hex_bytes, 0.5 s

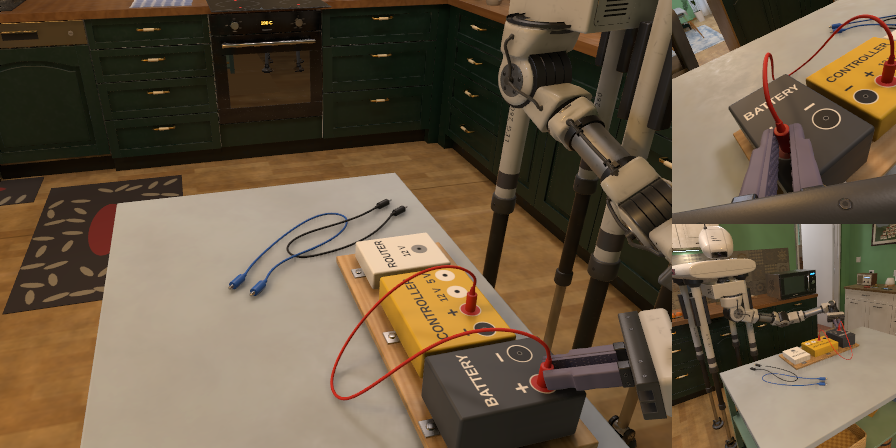R 238 444 462, -89 39 24, 26 1 97, 12. Base. Camera 544, 0 49 87, 100 0 0

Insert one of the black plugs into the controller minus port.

8068027CE800800800BE4800800800
